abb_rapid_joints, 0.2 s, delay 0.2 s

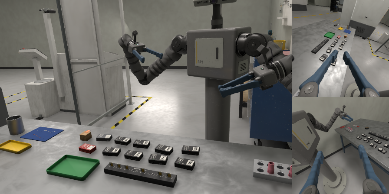R joints 18 45 23 129 -92 117 -65, 326 -220 313, 1 93 -36, 100 -2 -3, 124. L joints 5 48 24 120 -107 88 -53, 493 322 242, 58 -73 -36, -77 -64 6, 20. Camera 1209 731 475, -62 -73 -29, -74 67 -7
T_ROB_R: MoveAbsJ [18.3,44.6,22.8,129.4,-92.2,117.0,-65.4], vmax, fine, tool0;
T_ROB_R: g_MoveTo 124.0;
T_ROB_L: MoveAbsJ [5.1,47.8,24.5,119.7,-106.8,88.0,-53.4], vmax, fine, tool0;
T_ROB_L: g_MoveTo 20.4;

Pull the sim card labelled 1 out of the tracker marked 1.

T_ROB_R: MoveAbsJ [18.2,44.5,22.9,129.4,-92.2,117.0,-65.4], vmax, fine, tool0;
T_ROB_L: MoveAbsJ [28.3,42.0,-4.5,101.0,-120.0,80.4,-52.5], vmax, fine, tool0;
T_ROB_L: g_MoveTo 6.0;
